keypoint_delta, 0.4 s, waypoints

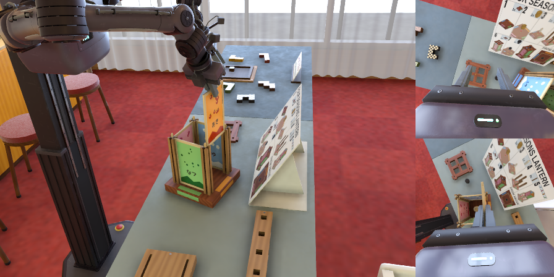R -13 510 1062, 24 89 39, 85 0 -52, 4. L 23 560 1411, 50 87 -2, -3 0 -100, 58. Base. Camera 1694, -3 54 84, 100 6 0

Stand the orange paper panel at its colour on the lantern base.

R500622500503499499496499503 L500500500 B500500500
